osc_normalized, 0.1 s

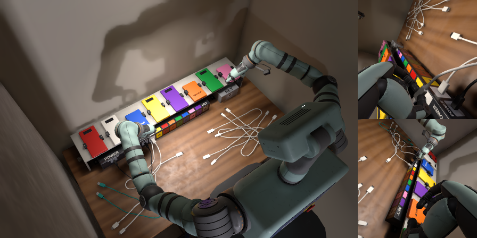R 499 -267 1043, 8 -2 -100, 26 97 0, 11, tips 14 22 90, 14 56 91, 5 37 63. L 557 163 897, 27 -4 -96, 10 99 -2, 2, tips 16 -28 90, 15 -49 92, 5 -38 53. Base. Camera -61 446 2074, 44 -32 -84, -56 -83 2

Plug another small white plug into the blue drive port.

[0.000, 0.000, 0.000, 0.000, 0.000, 0.000, 0.72, 0.000, 0.000, 0.000, 0.000, 0.000, 0.000, 0.000, 0.000, 0.000, 0.000, 0.000, 0.000, 0.000, 0.000, 0.000, 0.99, 0.000, 0.000, 0.000, 0.000, 0.000, 0.000, 0.000, 0.000, 0.000, 0.000, 0.000, 0.000]
